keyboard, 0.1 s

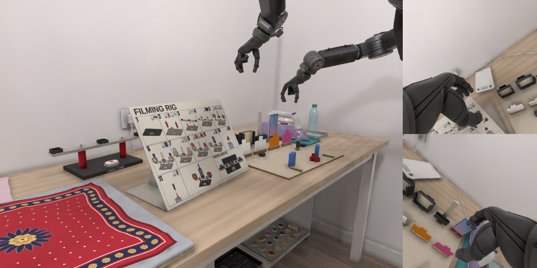R 420 118 1273, 1 100 0, -62 1 78, 50, tips 12 8 105, 20 71 106, 5 70 106, -8 34 56, -18 33 50. L 176 -17 1040, 1 100 1, 80 0 -60, 43, tips 12 -12 104, 20 -67 105, 6 -67 105, -8 -34 55, -18 -33 50. Base. Camera 356, 0 22 98, 100 -1 0

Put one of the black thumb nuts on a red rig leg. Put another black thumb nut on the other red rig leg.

R> d10 f20 e2 x5 ring -1 0 0 L> d6 f20 w5 q2 z2
